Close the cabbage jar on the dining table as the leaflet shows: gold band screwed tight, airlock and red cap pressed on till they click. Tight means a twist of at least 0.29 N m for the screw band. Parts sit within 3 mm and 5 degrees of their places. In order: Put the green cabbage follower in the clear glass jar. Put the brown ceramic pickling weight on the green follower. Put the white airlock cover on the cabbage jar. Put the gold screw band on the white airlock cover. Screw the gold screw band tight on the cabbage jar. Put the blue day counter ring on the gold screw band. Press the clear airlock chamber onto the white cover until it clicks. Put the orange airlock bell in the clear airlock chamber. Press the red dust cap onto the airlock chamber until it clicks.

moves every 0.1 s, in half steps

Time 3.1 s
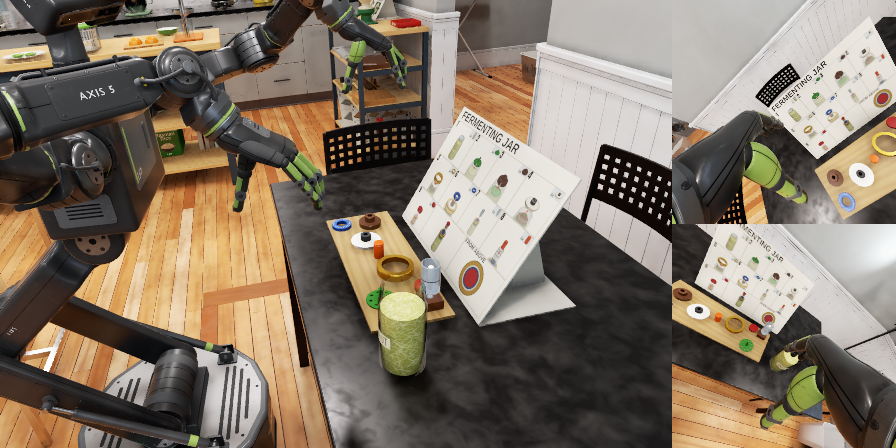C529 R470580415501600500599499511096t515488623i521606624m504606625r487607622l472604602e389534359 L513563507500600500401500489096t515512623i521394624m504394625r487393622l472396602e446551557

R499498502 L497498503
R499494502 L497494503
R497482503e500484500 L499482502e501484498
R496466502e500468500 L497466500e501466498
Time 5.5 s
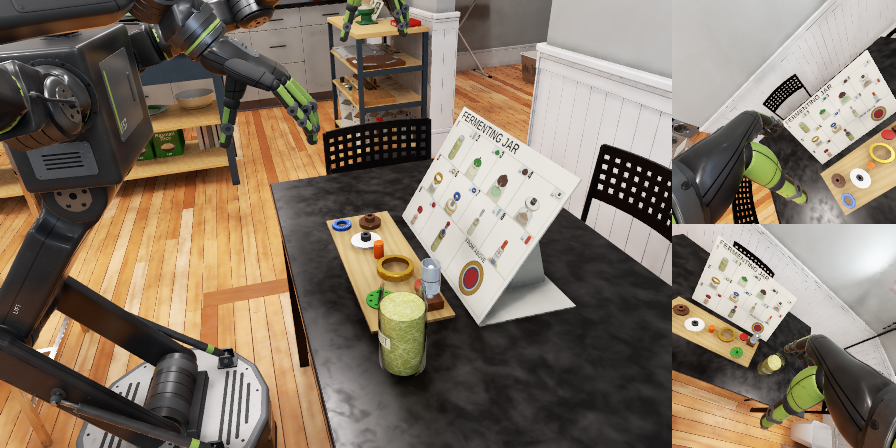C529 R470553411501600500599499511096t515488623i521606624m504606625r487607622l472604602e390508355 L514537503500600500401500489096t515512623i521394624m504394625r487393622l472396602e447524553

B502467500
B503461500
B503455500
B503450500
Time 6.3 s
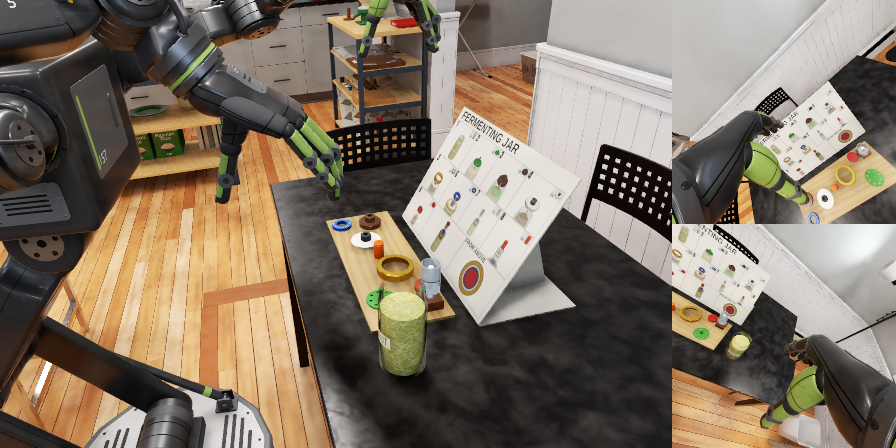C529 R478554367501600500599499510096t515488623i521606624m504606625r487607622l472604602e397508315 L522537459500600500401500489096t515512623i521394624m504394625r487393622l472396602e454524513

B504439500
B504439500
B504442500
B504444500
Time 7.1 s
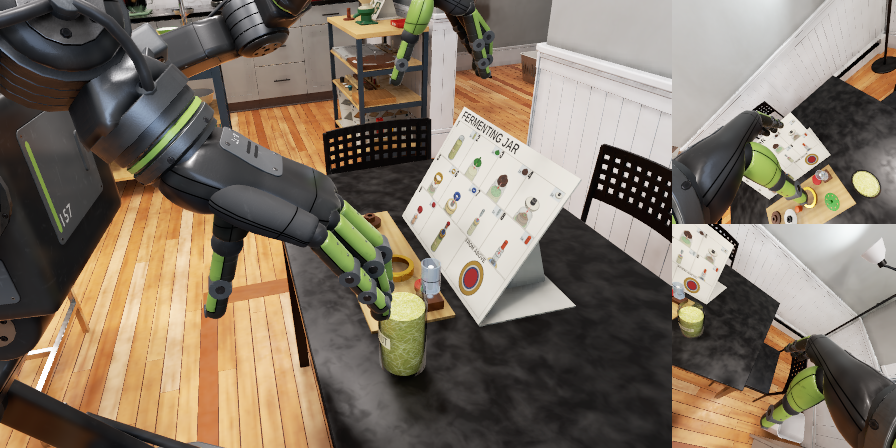C529 R486554321501600500599499510096t515488623i521606624m504606625r487607622l472604602e405508268 L530537413500600500401500489096t515512623i521394624m504394625r487393622l472396602e463525466

B502468500
B502474500
B501481500
B501488500
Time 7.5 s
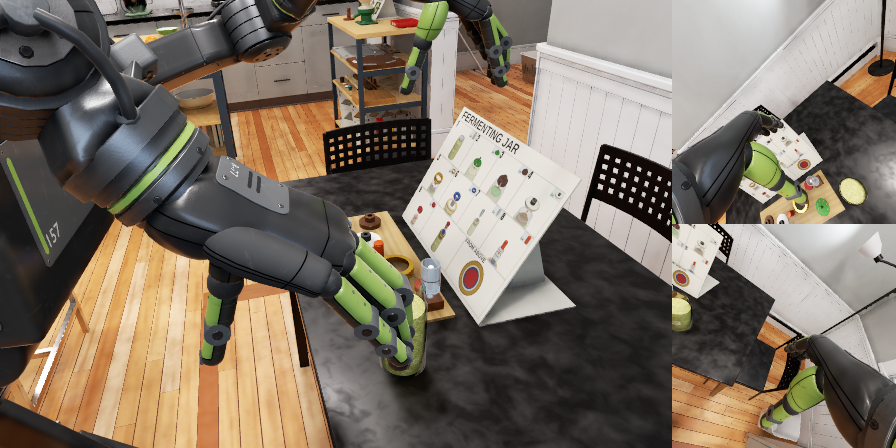C529 R488554311501600500599499510096t515488623i521606624m504606625r487607622l472604602e407508256 L531537403500600500401500489096t515512623i521394624m504394625r487393622l472396602e464525454

hold
hold
hold
hold
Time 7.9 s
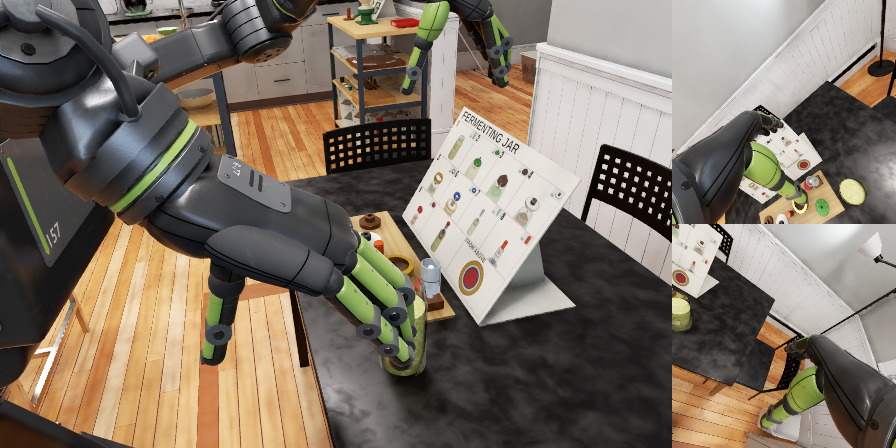C529 R488553311501600500599499511096t515488623i521606624m504606625r487607622l472604602e408508255 L532537404500600500401500489096t515512623i521394624m504394625r487393622l472396602e465525453

hold
hold
hold
hold
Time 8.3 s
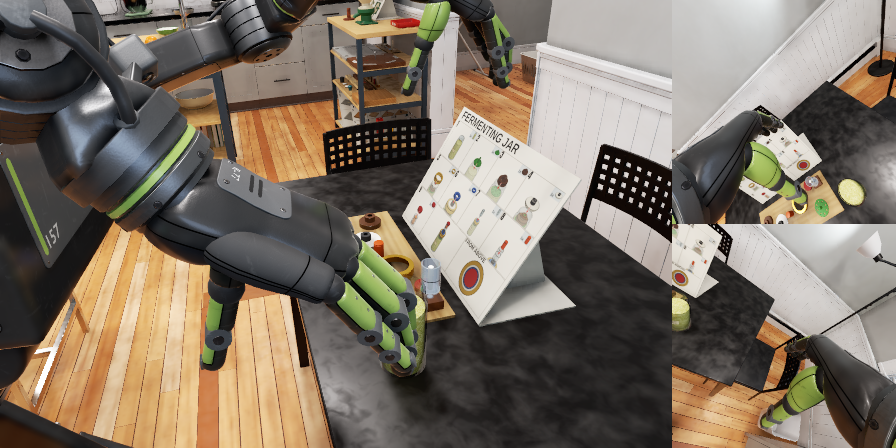C529 R488554310501600501599499510096t515488623i521606624m504606625r487607622l472604602e407508255 L532537402500600500401500489096t515512623i521394624m504394625r487393622l472396602e465524453

hold
hold
hold
Li499500500m500508500r500502501
Li497500500m500530494r500525500l501510505
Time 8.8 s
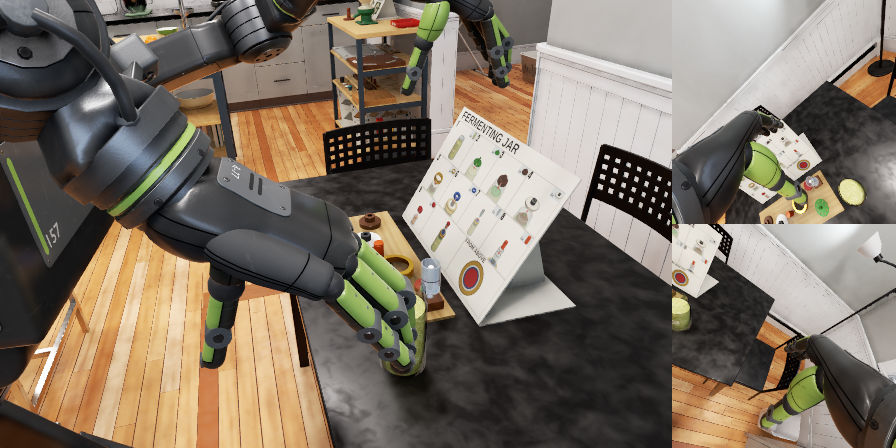C529 R488554311501600500599499510096t515488623i521606624m504606625r487607622l472604602e407508255 L532537403500600500401500489096t515512623i521394624m504396625r487394622l472396602e465524453

Li495500500m501553474r501555484l504540505
Li495500500m502550454r502559458l507562483
Lm502529458r502537446l506551456
Lr501512463l503523457
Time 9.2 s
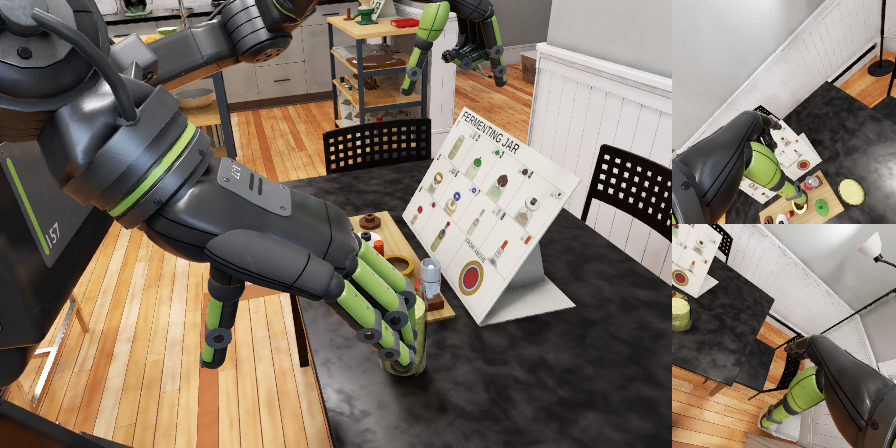C529 R488554311501600500599499510096t515488623i521606624m504606625r487607622l472604602e407508255 L532537403500600500401500489072t515512623i515395624m506455582r489459582l478459586e465524453

Ll500502475
Lm500500498r500499497l500499494
Lr500499499l501500498
Ll501500498
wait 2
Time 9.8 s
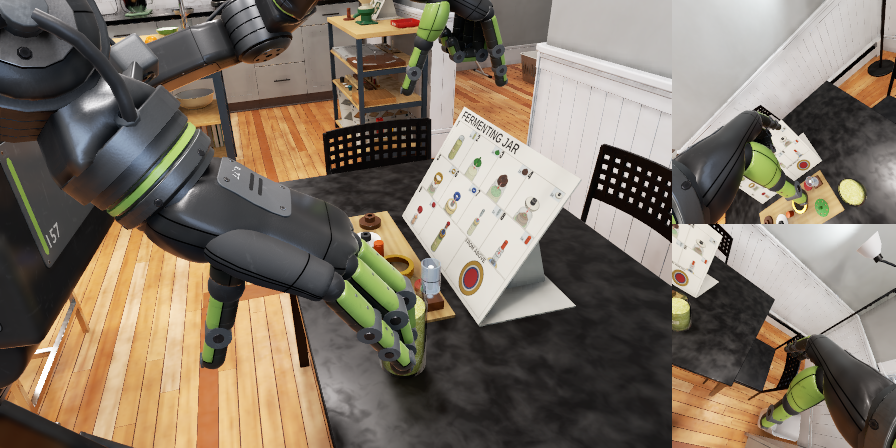C529 R488554311501600500599499510096t515488623i521606624m504606625r487607622l472604602e407508255 L532537403500600500401500489072t515512623i515395624m506456575r490459566l479461560e465524453

hold
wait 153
R499508502506500499500t500503501i500498501m500499500r500496500l500497501 L492510509t500490502i500516502
R500520500511502499500t500515504i500492503m500496501 L487526518t500488502i500517502
R502536501518502500500t500506502i500497501m500498500 L481546529500502500500t500487501i500514501
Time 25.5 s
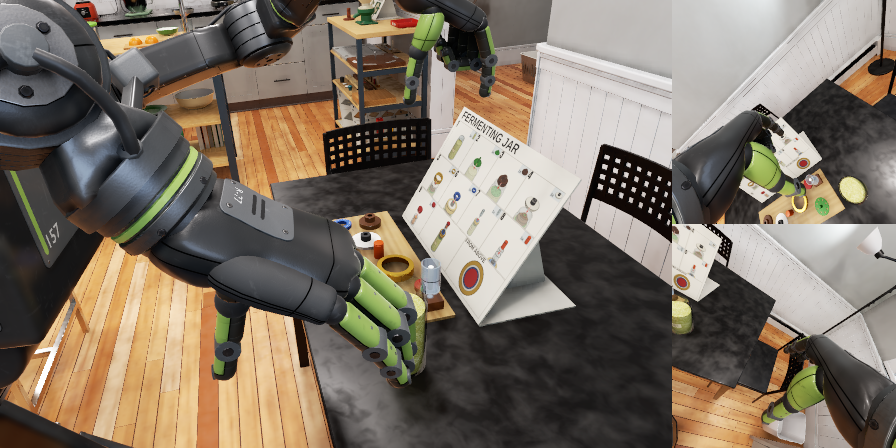C529 R488557310501600506600498509091t515496625i521600626m504604626r488603622l472601603e407512253 L530541405500600500401500490054t515502625i515410626m506456575r490459566l479461560e465527456

R503548503523502501500t500518503i500491502m500493500 L475558536500504500500t500490500i500511500
R503556503526504500500t500499500i500502500m500500499e502588473 L473566542500508500500t500491500i500510500
R503556505526504500500t500492498i500504499m500500499l500501500e488558483 L471568544500510500500t500490500i500510500
R503558505528502500500i500508498m500502500e480516496 L469572544499512502500t500491500i500511500
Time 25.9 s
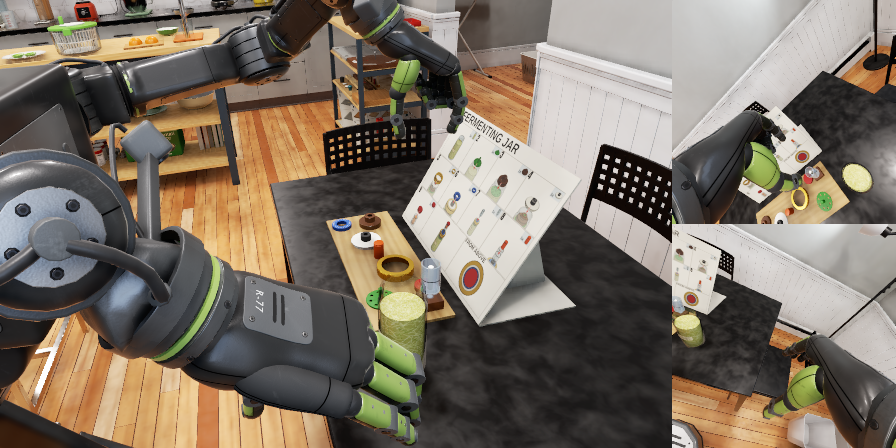C529 R490569312500597526600498507091t515495625i521599626m504602625r488603622l472602603e407528248 L525556413500600501400500496036t515490625i515422626m506456575r490459566l479461560e462537469

R505566504531504500500 L468580548499512502500t500492500i500511500
R506568505534506500500 L466582550500512500500t500491500i500506500
R506570508534506500500l500499501 L466588550500514500500t500491500i500504500
R510570513534504500500 L468588548499514502500t500498499i500503499e446546565
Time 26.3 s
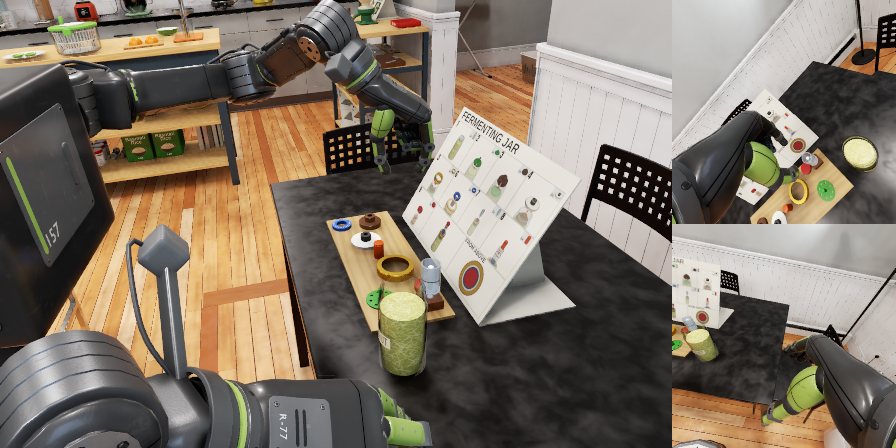C529 R492584314501587549600496504096t515491624i521602625m504603625r487603622l472602604e404528248 L518575424500600500400500506021t515480625i515431626m506456575r490459566l479461560e453550483

R512568520533504501500 L469588547499512502500t500492498i501511497m500500498r500500499l500499498
R512566526533506501500 L469590547500512500500t500495500i500501500m500500499l500499499
R516560531534506500500 L471590544498514499500t500492499i500506499m500500499
R518558538534504500500 L474596538500514500500t501484496i502513496m500500497r500500497l500500498
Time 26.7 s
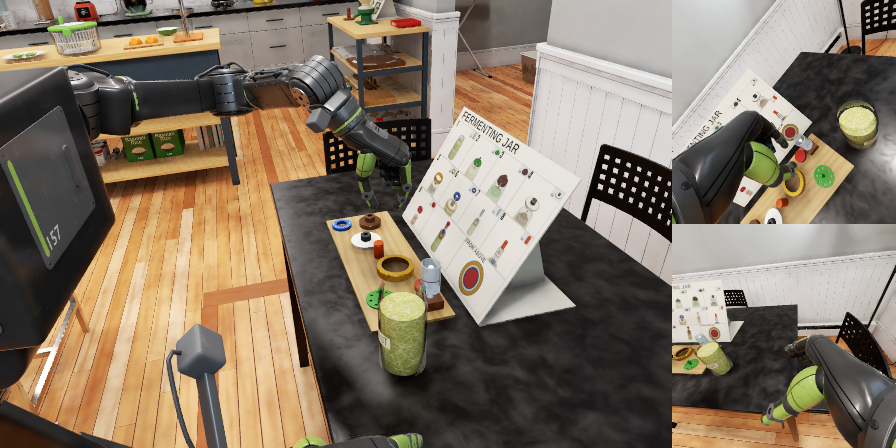C529 R496598321503571570600497500096t515491624i521602625m504603625r487603622l472601604e410539246 L512595433500600500401500515010t515472624i516438624m506456573r490459565l479461559e441559494

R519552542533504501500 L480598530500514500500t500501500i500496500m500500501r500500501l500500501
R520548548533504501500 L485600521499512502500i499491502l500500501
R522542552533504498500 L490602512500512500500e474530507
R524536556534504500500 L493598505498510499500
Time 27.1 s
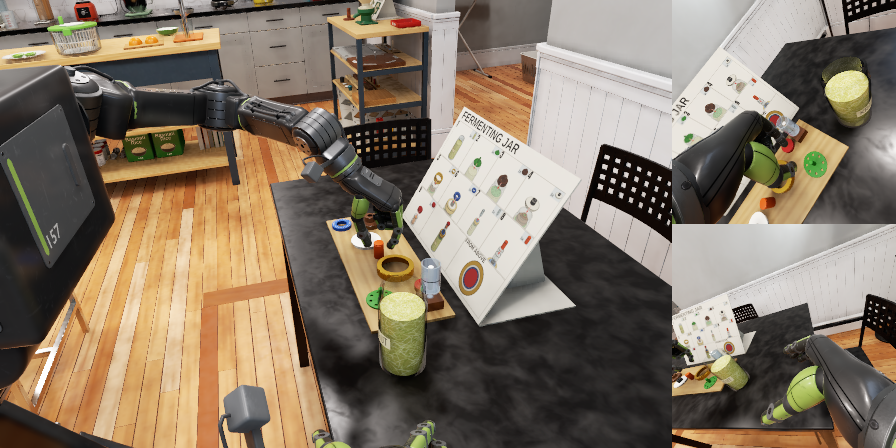C529 R501607332504551586600498497096t515491624i521602625m504603625r487603622l472601604e417557248 L509617437500600500403500525015t515474624i515433625m506456574r490460566l478461560e433567498

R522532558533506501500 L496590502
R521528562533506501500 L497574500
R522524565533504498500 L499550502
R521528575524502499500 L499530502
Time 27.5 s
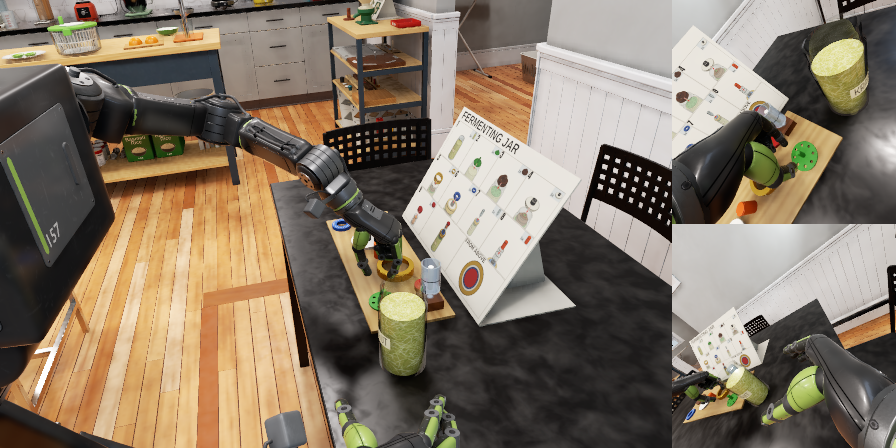C529 R506613346507529596600500493096t515491624i521602625m504603625r487603622l472601604e418583258 L509632437500600500403500526016t515475624i515432625m506456574r490459566l478461560e431573496

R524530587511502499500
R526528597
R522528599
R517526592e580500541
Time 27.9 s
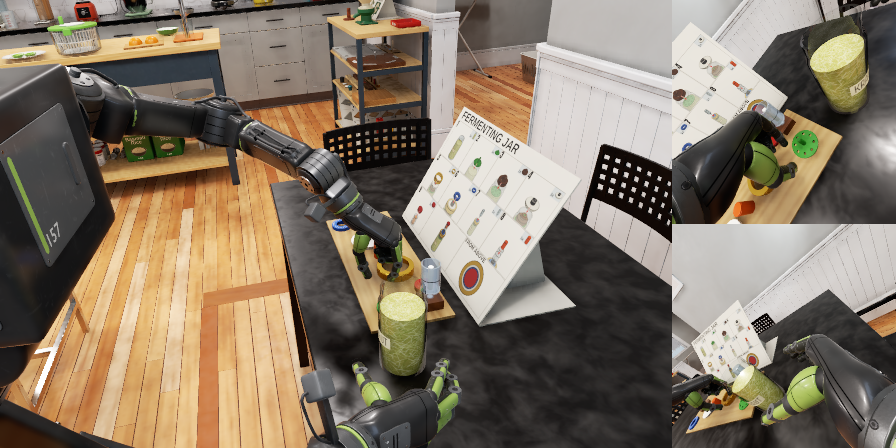C529 R512619367507525596600500493096t515491624i521602625m504603625r487603622l472601604e431591268 L509633437500600500403500526016t515475624i515432625m506456574r490459566l478461560e431574496

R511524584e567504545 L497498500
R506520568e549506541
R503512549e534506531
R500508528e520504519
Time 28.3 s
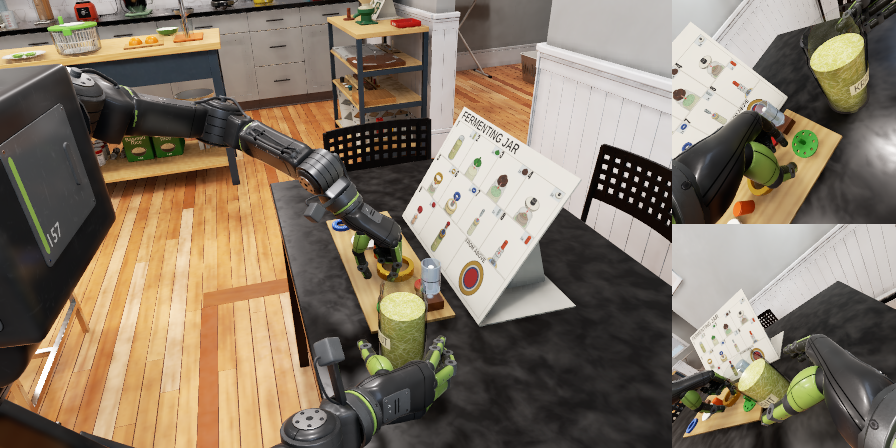C529 R514623381507526596600500493096t515491624i521602625m504603625r487603622l472601604e442593277 L509633437500600499403500526016t515475624i515432625m506456574r490459566l478461560e431574496

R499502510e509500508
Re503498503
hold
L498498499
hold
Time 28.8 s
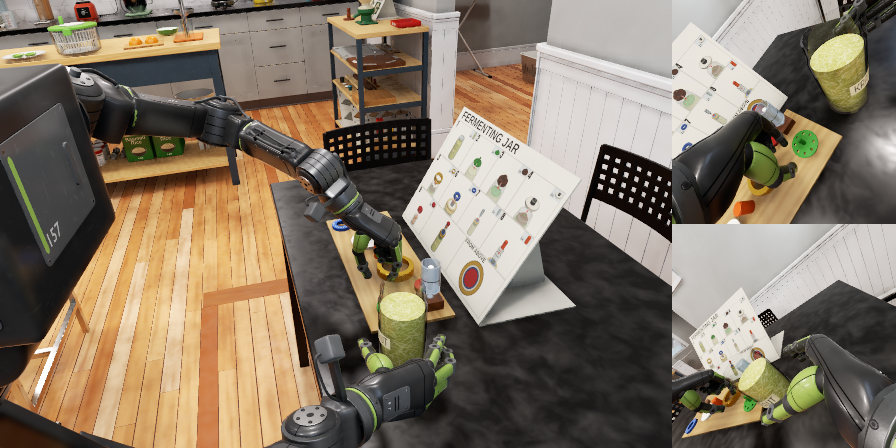C529 R514623381507526596600500493096t515491624i521602625m504603625r487603622l472601604e443593278 L509633437500600499403500526016t515475624i515432625m506456574r490459566l478461560e431574496

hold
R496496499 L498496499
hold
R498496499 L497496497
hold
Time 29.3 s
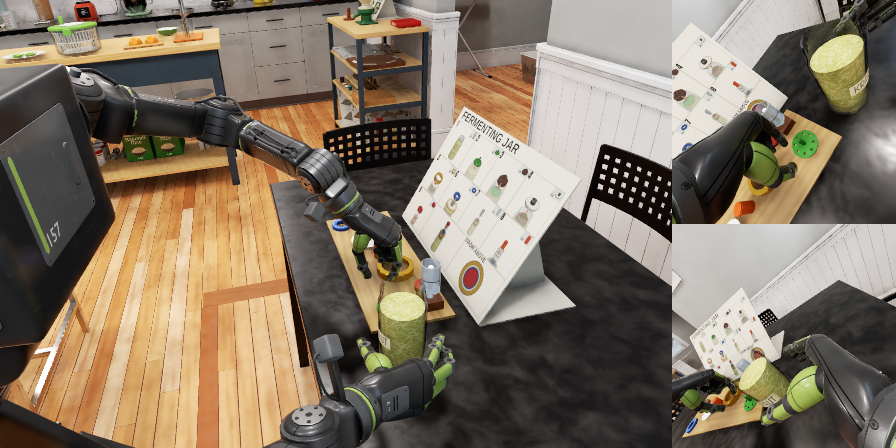C529 R513623381507526596600500493096t515491624i521602625m504603625r487603622l472601604e443593278 L509633437500600499403500526016t515475624i515432625m506456574r490459566l478461560e431574496

hold
L500486500
L504476495
L509474486
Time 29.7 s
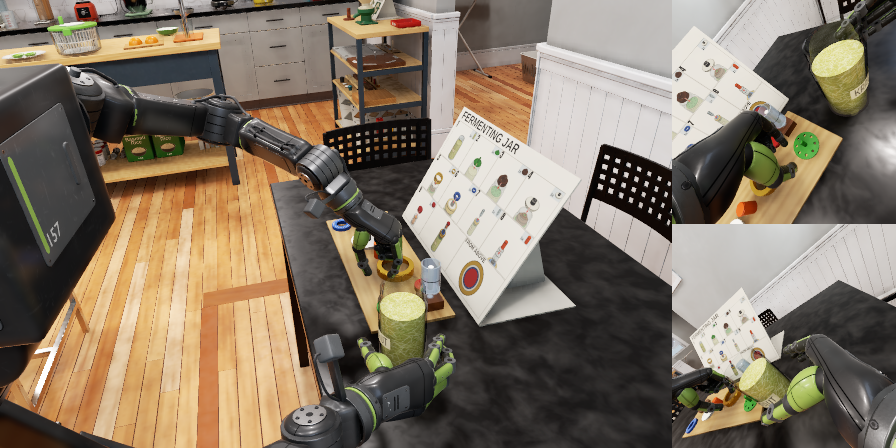C529 R514623381507526596600500493096t515491624i521602625m504603625r487603622l472601604e443593278 L509631437500600499403500526016t515475624i515432625m506456574r490459566l478461560e431574496

L514480477
L518496476502500501500
L516512477
L510520485
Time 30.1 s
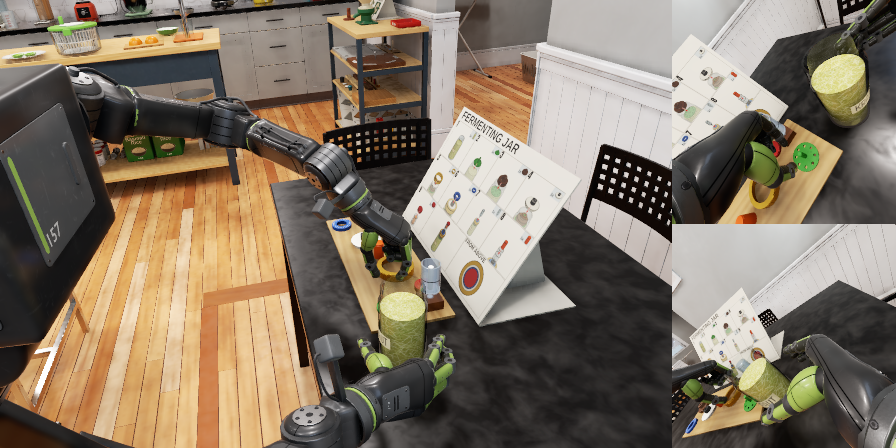C529 R514623381507526596600500493096t515491624i521602625m504603625r487603622l472601604e443593278 L513629432499600500403499526016t515475624i515432625m506456574r490459566l478461560e436575492

L504522493
L500514497
hold
L498498499501500498500
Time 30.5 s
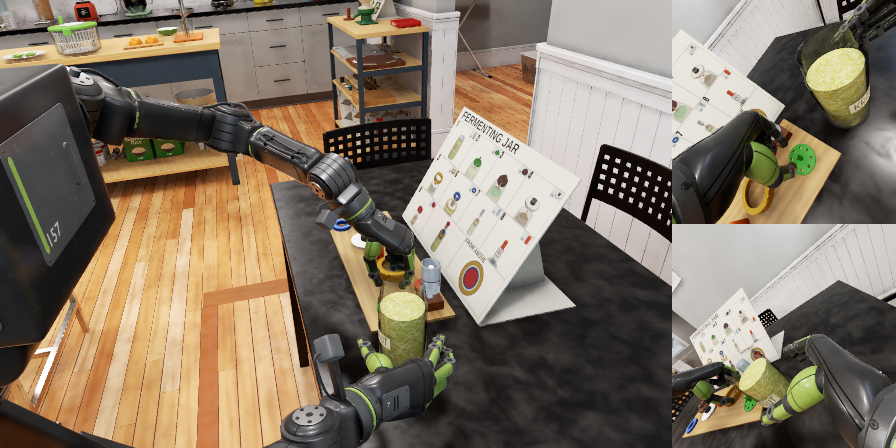C529 R514623381507526596600500493096t515491624i521602625m504603625r487603622l472601604e443593277 L514633431499600500403499526016t515475624i515432625m506456574r490459566l478461560e436576491

hold
hold
R501498511 L500502500
R502500525 L500508500
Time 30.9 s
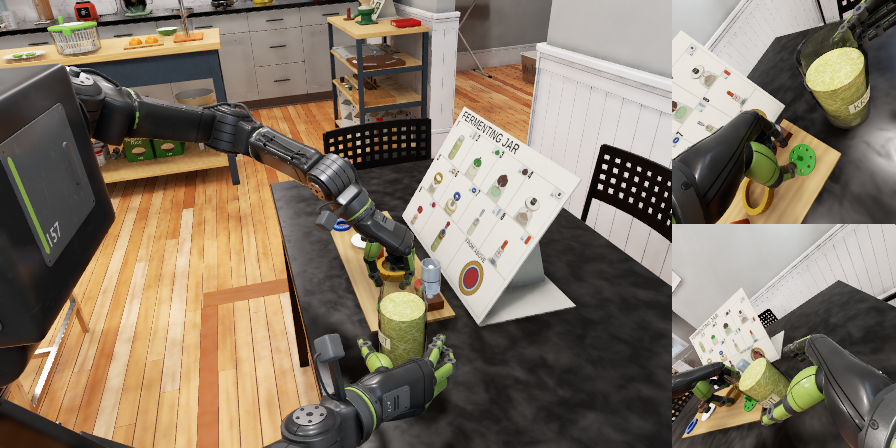C529 R514623382507526596600500493096t515491624i521602625m504603625r487603622l472601604e444593278 L514633431500600501403500526016t515475624i515432625m506456574r490459566l478461560e437577490

R506502536 L499514502498500499500
R505504544 L497518500
R503506544 L497520500
R501508543 L498520499
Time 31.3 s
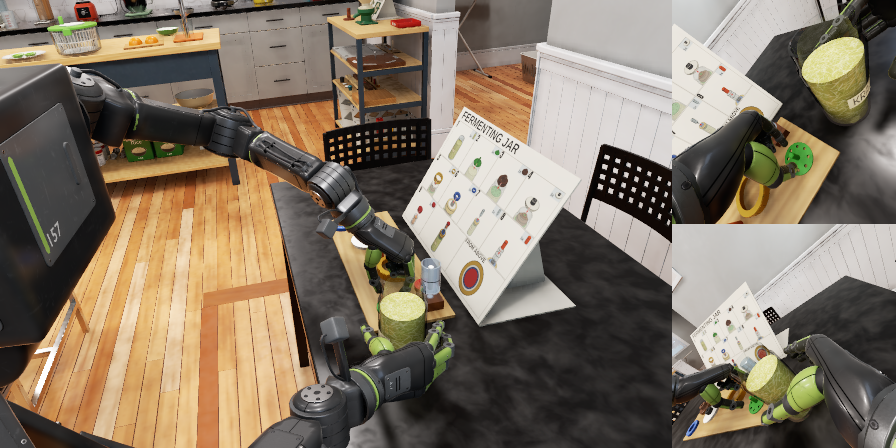C529 R515624391507526596600500493096t515491624i521602625m504603625r487603622l472601604e449594284 L514637431500600500403500526016t515475624i515432625m506456574r490459566l478461560e436578490

R502508535 L498514499
R501504530t500507500i500497500m500494500r500494500l501496502 L498510499t500495500i500505500
R500502516t500513500i500490500m500488500r500488500l501491504 L497506500
Rt500512500i500489500m500488500r500488500l500490504 L497502500i500505500
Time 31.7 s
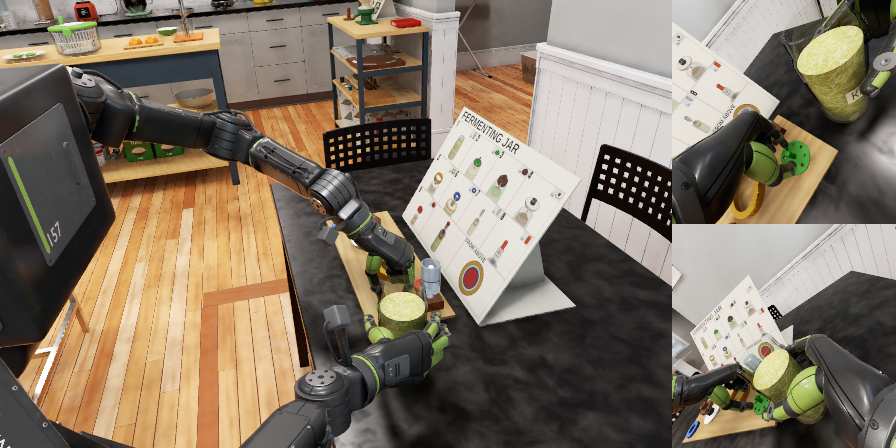C529 R516626397507526596600500493083t515499625i521597626m504597625r488596622l472597606e451595290 L514640431500600500403500526011t515472624i515436625m506456574r490459566l478461560e436580489

Rt500509500i500490500m500489500r500490500l500491503 Lt499496500i500505500
Rt500501500i500496500m500495500r500495500 L498498499i500505500
R497498500t500502500i500501500m500500499r500501500 Lt500497500i501505500
Rt500508500i500500499r500500499 Lt500496500i500504500
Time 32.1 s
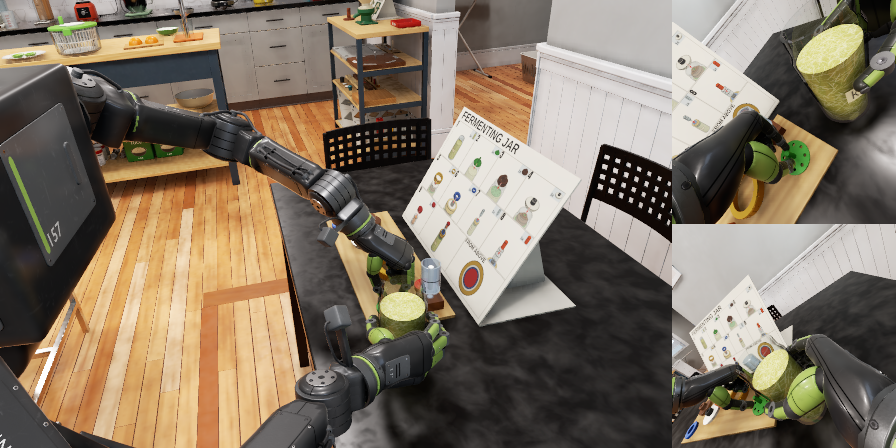C529 R516626397507526596600500492073t515502624i521590626m504590625r487590622l472588609e451596290 L514641431500600500403500526004t515468624i516441626m506456574r490459566l478461560e436580489

Rt500513500i500497500m500499500r500499500 Lt500496500
Rt500514500i500494500m500496500 Lt500496500
Ri500494501m500495500r500497501 Lt501498499i501504498r500500499
Ri500493501m500494500l500499500 Lt501495498i502509497m500500498r500500498l501500498
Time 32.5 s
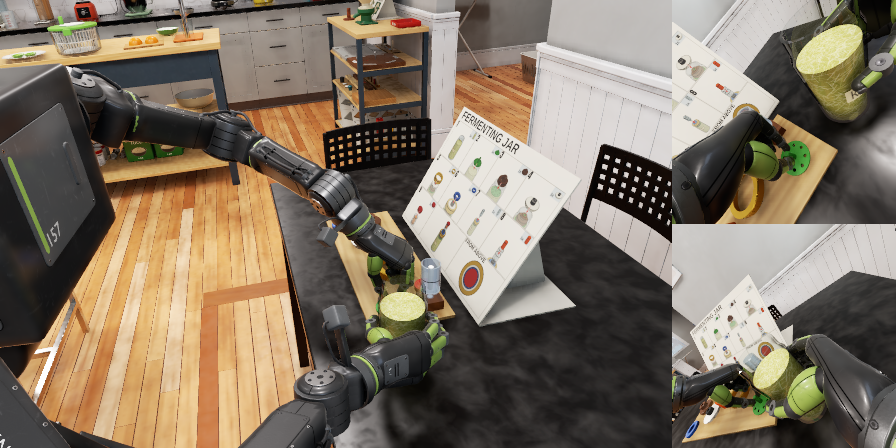C529 R515626397507526596600500493071t515505624i521590625m504591625r487592621l472588609e451596290 L514640431500600500403500526000t515465624i516443626m506456574r490459566l478461560e436580489

L500496500t501490497i502512496m500500497r500500497
Rr500498500 L498482499t501489497m500500497r500500497l501500497e505488504
L498464499m500500497r500500497e506478508
L500440497500502500500m500500497r500500497l501500498
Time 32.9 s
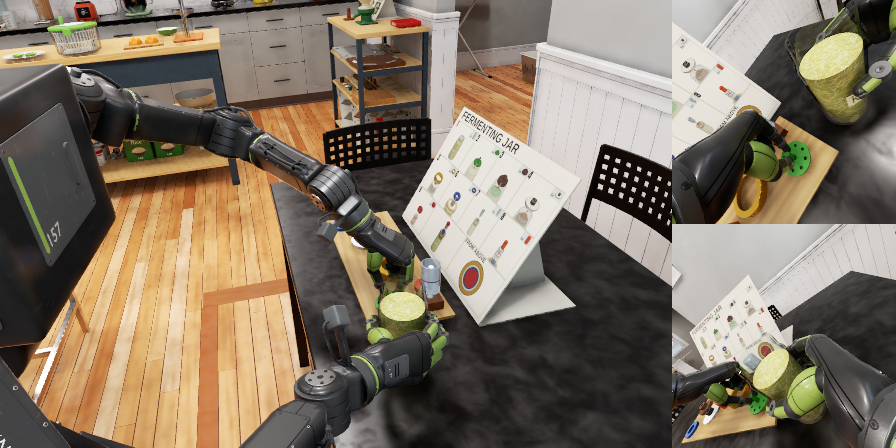C529 R516626397507526596600500492070t515505624i521590626m504591625r487591622l472587609e451595290 L514637431500600500403500526000t514465624i516445625m506456571r490460563l479461557e436578490

L498420493500506500500m500500497r500500497l501500498
L499404486500508500500m500500497l500500498
L499396479500508500500m500500497r500499497l500500498
L501394464500508500500
